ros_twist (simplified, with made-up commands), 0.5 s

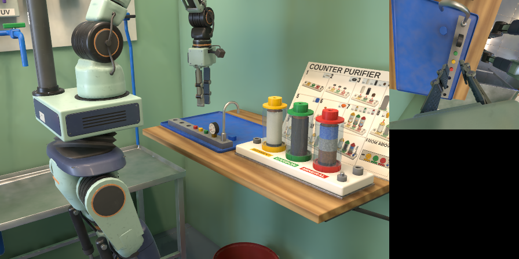R 438 98 146, -1 -1 -100, -88 -47 1, 32. Base. Camera -385 -1095 479, 52 80 -29, 83 -56 -3

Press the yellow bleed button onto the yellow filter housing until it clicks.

twist: {linear: {x: -0.005, y: 0.035, z: -0.108}, angular: {x: 0.01, y: 0.00, z: 0.17}}
gripper: {position: 0.032}
cmd_vel: {linear: {x: 0.000, y: 0.000}, angular: {z: 0.000}}
